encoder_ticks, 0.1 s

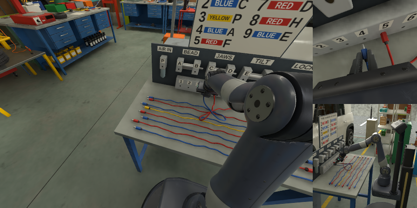R joints -8 25 87 -10 33 16, 612 56 64, 57 -2 -82, -2 -100 1, 16. Torso joints 325. Base. Camera 18 177 531, 66 20 -73, 29 -96 0
1957,2334,3039,1934,2429,2225,16,325,0,0,2048

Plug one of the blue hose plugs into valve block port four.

1959,2351,3038,1932,2411,2226,0,325,0,0,2048
